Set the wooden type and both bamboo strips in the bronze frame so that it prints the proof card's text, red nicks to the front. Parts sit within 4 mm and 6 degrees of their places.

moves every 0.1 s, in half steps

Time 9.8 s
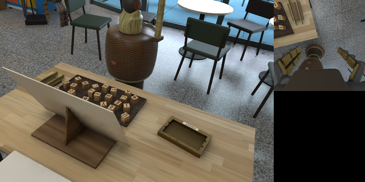C536 R392605547500600500420500561132e468490604

R501498502500500500460
R505496494500498500460
R510494483500496500460
R521492461500490500500
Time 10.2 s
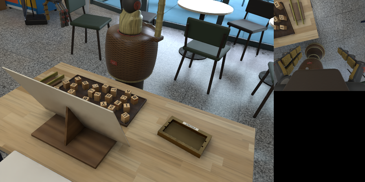C536 R393605545500600500420500559132e468490604

R534490437500484500500
R542488420500480500460
R544488413497478499460
R542490420497478499460
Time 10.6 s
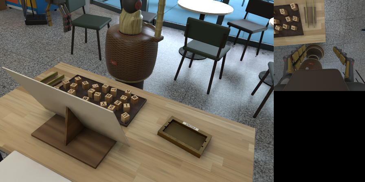C536 R401603529500600500412499547105e469491598

R535490434499482498460
R525490456499488498460
R513492474497494499460
R506496488497496499460
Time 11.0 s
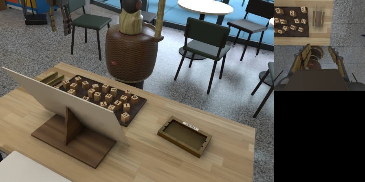C536 R407602517500600500408500538064e469492593

R503496498497498499460
R499496503499500498465
R499496503500500500500
R499498503
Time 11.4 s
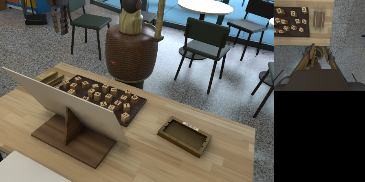C536 R407602517500600500407500538027e469492593

hold
hold
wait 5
R499494503
R499494506
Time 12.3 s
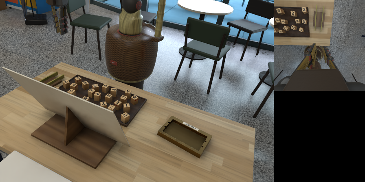C536 R407602517500600500407500538024e469492593

hold
hold
hold
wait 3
B501503501
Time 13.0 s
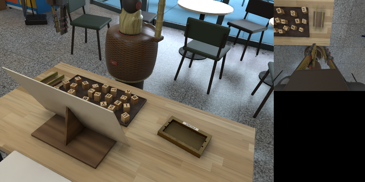C536 R407602517500600500407500538024e469492593

B504511506
B509523512
B513534518
B517544523
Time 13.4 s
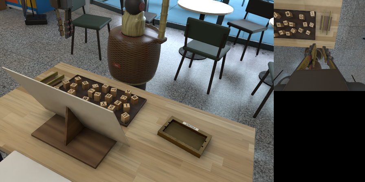C536 R415602507500600500406500535024e475492584

B519552527
B521557530
B522559531
B521559531
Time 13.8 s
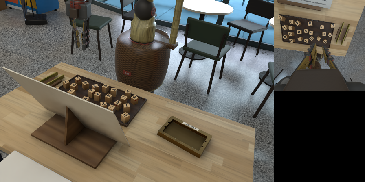C536 R441602478500600500404500526024e493492561

B520556529
B518549526
B515541522
B511531516
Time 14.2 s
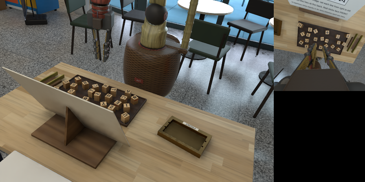C536 R466602455499600500402499519024e512492542

B507518509
hold
hold
hold
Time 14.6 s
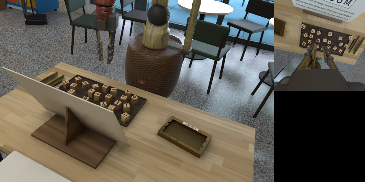C536 R470602451500600500401500517024e516492538

hold
hold
hold
hold
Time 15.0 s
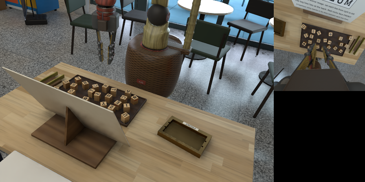C536 R471602451500600500401500517024e516492538

hold
hold
hold
hold
R490504507500502500500
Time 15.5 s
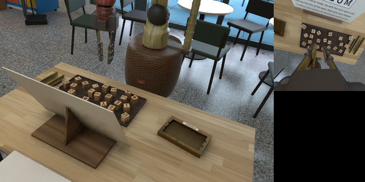C536 R471602451500600500401500517024e516492538

R476512512
R454524522500506500500
R431534531500510500500
R413546539500512500500
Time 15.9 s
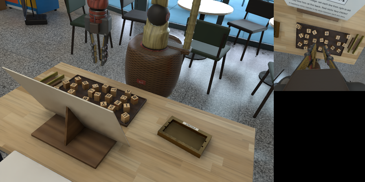C536 R462607455500600500402500522024e511494537

R399554543500514500500
R394558547498516501500
R392560548498516501500
R393558550499514503500
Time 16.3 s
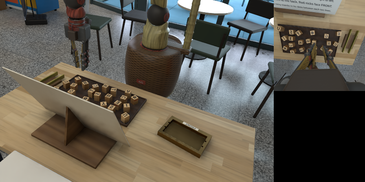C536 R439620464501600500405501532024e499499534

R392558548499514503500
R394558547501514502500
R397556545501514502500
R406552541501514504500
